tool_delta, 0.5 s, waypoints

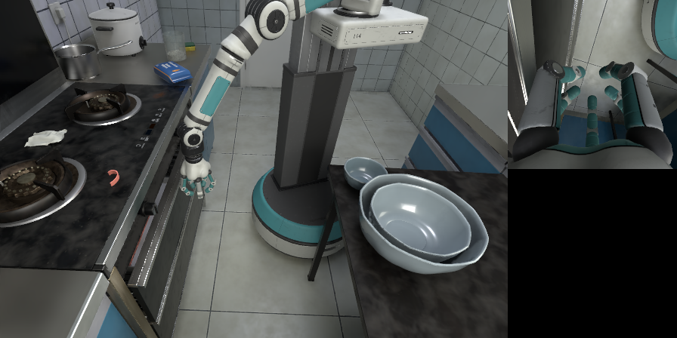R -190 741 730, 0 100 0, 79 0 -61, 45, tips 0 -31 146, 29 -9 147, 18 24 146, -18 25 146, -29 -9 147. Camera 906, 2 66 75, 100 -2 0

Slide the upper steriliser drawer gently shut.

R489486498500500499499t500500500i501500500m500500500r500500500l500500500
